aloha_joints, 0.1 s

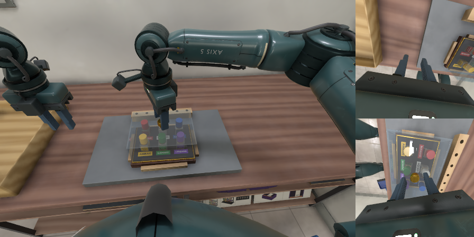R joints 96 14 -90 94 -83 91 150, 427 7 155, -1 1 -100, 95 33 0, 45. L joints 94 61 -86 110 -86 96 -134, 430 278 160, 1 0 -100, -6 -100 0, 34. Torso joints 346. Base. Camera 110 -8 476, 70 -7 -71, -10 -99 0
[1.643, 1.063, -1.507, 1.915, -1.500, 1.672, -2.342, 0.31, 1.682, 0.248, -1.570, 1.635, -1.456, 1.586, 2.626, 0.41, 0.346, 0.000, 0.000, 0.000]

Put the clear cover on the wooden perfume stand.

[1.643, 1.062, -1.507, 1.915, -1.500, 1.672, -2.341, 0.31, 1.732, 0.271, -1.529, 1.651, -1.403, 1.636, 2.627, 0.41, 0.346, 0.000, 0.000, 0.000]
